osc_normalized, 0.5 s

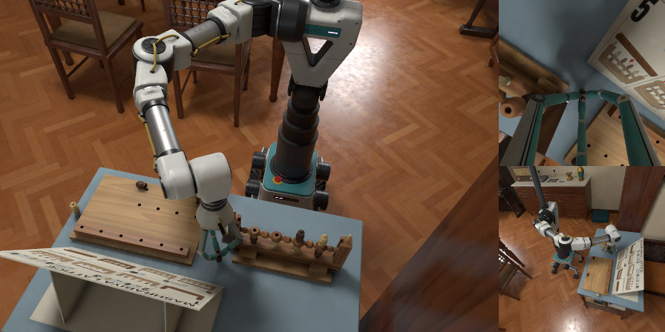R 700 -171 846, 9 5 -99, 5 -100 -5, 9, tips 0 -10 199, 11 7 199, -8 4 199. Base. Camera 1143 -52 1758, -63 -8 -77, -18 98 5

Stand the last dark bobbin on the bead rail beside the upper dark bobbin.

[0.112, 0.159, 0.452, -0.033, 0.030, 0.156, 1.00, 0.000, 0.000, 0.000, 0.000, 0.000, 0.000, 0.001, 0.007, 0.000, 0.000, 0.000, 0.000]
